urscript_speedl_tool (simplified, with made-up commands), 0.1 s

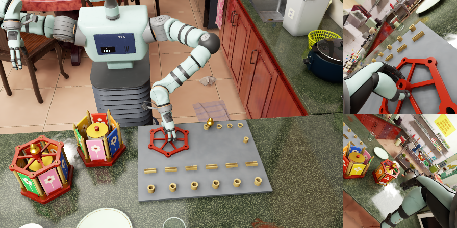R -586 682 1046, 0 100 0, 8 0 -100, 81, tips 13 -10 103, 18 89 104, 3 90 105. L -13 1001 932, 0 100 0, -47 0 88, 23, tips 12 -22 105, 20 -58 105, 3 -58 103. Base. Camera 1036, 0 68 73, 100 0 0

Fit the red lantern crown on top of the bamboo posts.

right: speedl(in_tool([0.000, 0.000, 0.000, 0.00, 0.00, 0.00]), a=5)
right: rq_move(0)
right: set_thumb([0.000, 0.000, 0.000])
right: set_index([0.000, 0.000, 0.000])
right: set_middle([0.000, 0.000, 0.000])
left: speedl(in_tool([0.002, -0.001, -0.108, 0.00, 0.00, 0.00]), a=5)
left: rq_move(226)
left: set_thumb([0.000, 0.000, 0.000])
left: set_index([0.000, 0.000, 0.000])
left: set_middle([0.000, 0.000, 0.000])
set_base([0.000, 0.000, 0.00])
